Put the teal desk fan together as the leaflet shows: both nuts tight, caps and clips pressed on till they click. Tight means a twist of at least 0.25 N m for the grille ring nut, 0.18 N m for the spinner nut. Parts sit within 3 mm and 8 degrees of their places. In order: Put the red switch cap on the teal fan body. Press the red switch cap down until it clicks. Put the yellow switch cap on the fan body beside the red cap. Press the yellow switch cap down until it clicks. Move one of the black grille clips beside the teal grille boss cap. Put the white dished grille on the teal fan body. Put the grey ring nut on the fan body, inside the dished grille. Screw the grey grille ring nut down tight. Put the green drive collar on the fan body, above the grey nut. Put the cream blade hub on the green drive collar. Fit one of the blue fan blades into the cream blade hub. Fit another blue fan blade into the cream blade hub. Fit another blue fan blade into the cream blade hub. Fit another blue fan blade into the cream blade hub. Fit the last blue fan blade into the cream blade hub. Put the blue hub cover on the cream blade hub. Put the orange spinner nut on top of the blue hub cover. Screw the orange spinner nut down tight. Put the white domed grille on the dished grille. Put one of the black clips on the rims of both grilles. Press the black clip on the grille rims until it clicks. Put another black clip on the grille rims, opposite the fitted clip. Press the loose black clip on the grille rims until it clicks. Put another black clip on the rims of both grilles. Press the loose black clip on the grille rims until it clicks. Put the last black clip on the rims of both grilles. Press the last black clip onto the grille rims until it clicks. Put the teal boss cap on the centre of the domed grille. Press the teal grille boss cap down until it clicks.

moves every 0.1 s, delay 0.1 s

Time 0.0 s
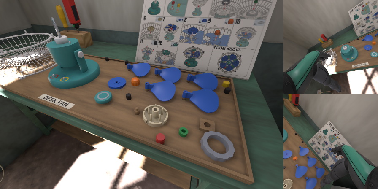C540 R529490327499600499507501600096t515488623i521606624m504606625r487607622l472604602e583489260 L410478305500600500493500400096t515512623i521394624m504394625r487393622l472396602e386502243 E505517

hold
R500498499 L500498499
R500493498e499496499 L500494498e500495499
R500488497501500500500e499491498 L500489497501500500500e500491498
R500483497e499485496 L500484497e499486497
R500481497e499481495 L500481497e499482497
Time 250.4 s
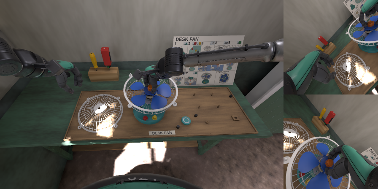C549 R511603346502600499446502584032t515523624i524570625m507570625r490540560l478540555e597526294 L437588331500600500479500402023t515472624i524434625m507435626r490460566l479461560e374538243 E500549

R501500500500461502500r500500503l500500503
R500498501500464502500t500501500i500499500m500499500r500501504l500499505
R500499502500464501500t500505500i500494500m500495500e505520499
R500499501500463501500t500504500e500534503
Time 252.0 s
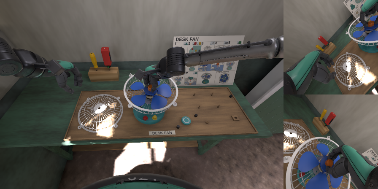C549 R511602346500600499477501597020t514529624i524564626m506565626r490540560l479540554e593524297 L437587331500600500479500402023t515472624i524434625m507435626r490460566l479461560e374538243 E500549

R501499501501559500500l500501498
R501498500501560500500t503508498r500501498l500501498e451506520
R501499500500560500500t505510497i498496498r500501498l500501498
R499499500500559500500m500498499
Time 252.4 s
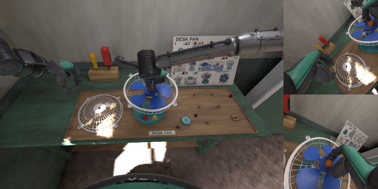C549 R511602346499600500557500582020t512528624i524563626m506563625r490541557l478541552e575527304 L437588331500600500479500402023t515472624i524434625m507435626r490460566l479461560e374538243 E500549

R499499499499531499500t503505499i499498499m500499499r499500500l501500500
R499499500500486499500t500500501i501500500m500501500r500499501l500499501e507493498
R500500500500463500500t500498501i501500501
R500500499500466500500t501498500i500501500m500501500
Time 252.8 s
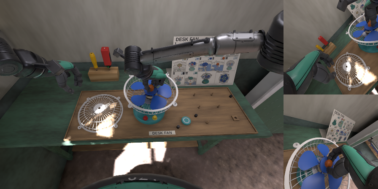C550 R511602346500600501559499581023t511526624i525565626m506564625r490541557l478541552e574527305 L437587331500600500479500402023t515472624i524434625m507435626r490460566l479461560e375537243 E500549

R500500499499476500500t500498500i500502500m500502500
R499500500499480500500t500496500i500503500m500504500
R500500500500481500500t500497500i500503500e515495494
R500500500500480500500t501499500i500504500r500500502l501500502
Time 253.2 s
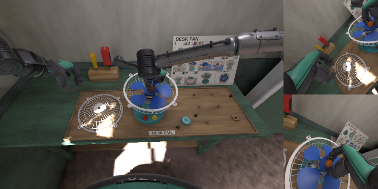C549 R511602346501600500531500595029t511523624i525568626m506568625r490541557l478540552e581526302 L437587331500600500479500402023t515472624i524434625m507435626r490460566l479461560e374537243 E500549

R501500499500471500500t503500500m500501501r500500504
R501500499499456500500i499501500m500501501r500499504l501499505e533497484
R501500500499447500500r500500506l500499503
R501500500499447501500t501500500l500500503e528491482
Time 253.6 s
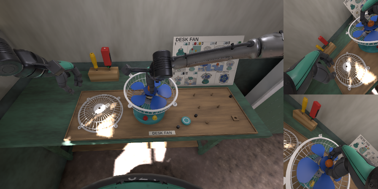C549 R511603346501600500476501597031t514523624i524570626m506569626r491540562l479539556e593525297 L437588331500600500479500402023t515472624i524434625m507435626r490460566l479461560e374538243 E500549

R501501499499452501500t501500500l500500502e516486487
R500499500500459501500
R500499500500465501500l500500502
R500499501500468501500r500500501l500500501
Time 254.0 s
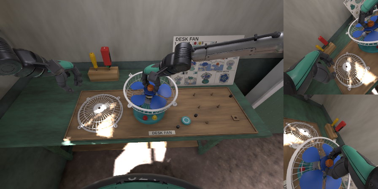C549 R511602346501600500425501566031t515523624i523570626m506569626r491540565l479539558e597520293 L437587331500600500479500402023t515472624i524434625m507435626r490460566l479461560e374537243 E500549

R500499501499467501500t500505500i500494500m500495500e508527500
R500499501499465500500e507542501
R501501500499463500500i500494500m500494500e501547503
R500499500500468501500i500493499m500499499e495537504
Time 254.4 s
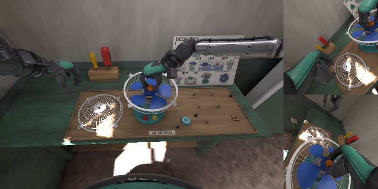C549 R511602346501600500403501524023t515527624i524565626m506566626r491540566l479539559e599534294 L437587331500600500479500402023t515472624i524434625m507435626r490460566l479461560e374537243 E500549

R500500499500481501500i500497499m500498499
Rt500507498i499496498m500497498r499500499l500500499
R500500500t501511497i499496498m500495498r500500497l500500497
Rt500509498i499496499m500496499l501500497
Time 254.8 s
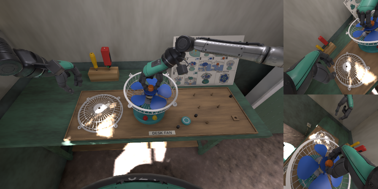C549 R511602346500600500400500507021t515528624i524563625m506565625r490540565l478540558e598539295 L437588331500600500479500402023t515472624i524434625m507435626r490460566l479461560e374538243 E500549

Rt501512497i499494499m500494498r500500497
Rt501521493i499490497m500490496r500500497l501501498
R500499500500503500500t502525491i498487496m500488495l500500498
R500499500500510500500i498488496r500500497l500500498
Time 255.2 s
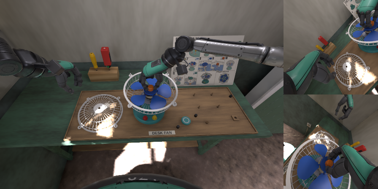C549 R511602346500600500400500509019t515529624i524562625m506564625r490540561l479540555e598539295 L437588331500600500479500402023t515472624i524434625m507435626r490460566l479461560e374538243 E500549

R500499500500517500500t502525491i498488496m500488495r500500497l500500498
R500499500501521500500l500501498
R500499500501521500500m499487495r500501497l500501498
R500499501500521500500t505528490i497488496m499485494
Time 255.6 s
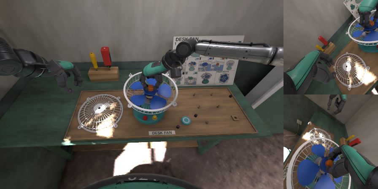C549 R511602346500600500406500534019t512529624i524561625m507565625r490540558l479541552e601536293 L437587331500600500479500402023t515472624i524434625m507435626r490460566l479461560e374538243 E500549

R500499501500519500500t507531488i497486495m499482493l500501499
R500499501500514500500t509534485i497485494m499481491r499501499l500501499
R501499502500510500500
R501499502500508500500r499501499e500495500
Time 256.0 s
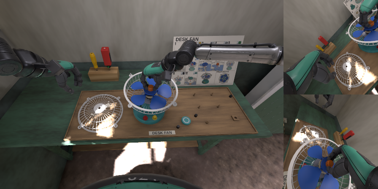C549 R511602346500600500415500553018t511530624i524560625m508565625r490542556l478542551e602533292 L437588331500600500479500402023t515472624i524434625m507435626r490460566l479461560e374538243 E500549

R500500500500500500500t511534485m497480491r500502499
R500500500
hold
hold
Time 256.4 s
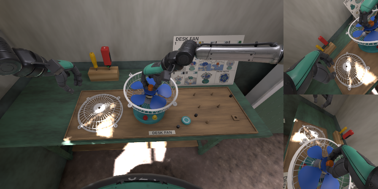C549 R511602346499600500415500552017t513530624i524560625m504565625r490543556l478542551e602532292 L437587331500600500479500402023t515472624i524434625m507435626r490460566l479461560e374537243 E500549

hold
R501499502500503500500
R501499503500507499500
R501499503500509499500
R501498502500509500500
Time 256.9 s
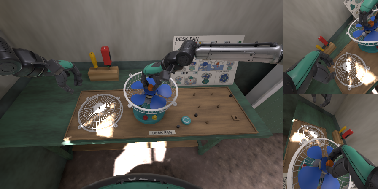C549 R511602346500600500418500557017t514530624i524560625m504564625r490543556l478542551e601532293 L437587331500600500479500402023t515472624i524434625m507435626r490460566l479461560e374537243 E500549

R501499502500509500500
R501499502500508500500
R501498502500505500500
R501498502500503500500
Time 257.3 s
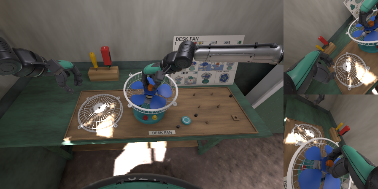C549 R511602346500600500424500565017t513530624i524560625m504564625r490543556l478542551e601532292 L437587331500600500479500402023t515472624i524434625m507435626r490460566l479461560e374537243 E500549

hold
hold
R501499502500503500500
R501499502500506500500
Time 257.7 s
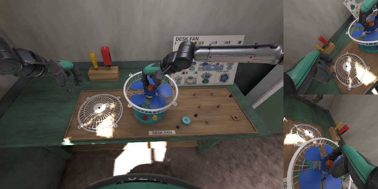C549 R511602346500600499425500566017t513530624i524560625m504564625r490543556l478542551e601532292 L437587331500600500479500402023t515472624i524434625m507435626r490460566l479461560e374537243 E500549

R502498502500508499500
R502498502501508499500
R501499502501506500500
hold
